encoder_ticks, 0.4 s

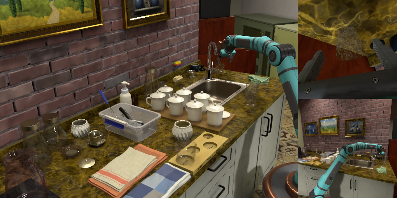R joints 79 34 63 0 51 0, 261 -1021 894, 11 -52 -85, 98 19 0, 92. Base. Camera 949 1228 1549, -3 -92 -38, -100 5 -5
2946,2434,2763,2052,2630,2045,92,0,0,2048

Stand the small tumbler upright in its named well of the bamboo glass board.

2947,2505,2678,2052,2644,2044,92,0,0,2048
